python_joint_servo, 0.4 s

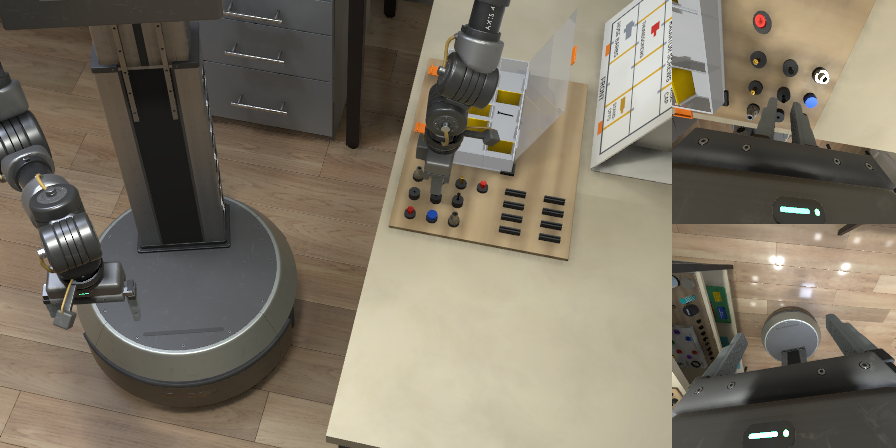R joints 25 -10 -26 86 7 -113 21, 519 -52 156, 0 0 -100, 0 -100 0, 110. L joints 33 84 -90 107 -35 -19 -4, 227 547 65, 0 0 -100, 95 -30 0, 20. Torso joints 890. Base. Camera 1341 258 1554, -57 5 -82, 8 100 1
right.servo_j([0.439, -0.169, -0.446, 1.508, 0.116, -1.977, 0.366])
right.gripper.move(0.110)
left.servo_j([0.570, 1.463, -1.564, 1.865, -0.614, -0.339, -0.078])
left.gripper.move(0.020)
torso.move(0.890)
base.move(0.000, 0.000, 0.000)

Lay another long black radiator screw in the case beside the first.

left.servo_j([0.564, 1.458, -1.567, 1.855, -0.602, -0.337, -0.084])
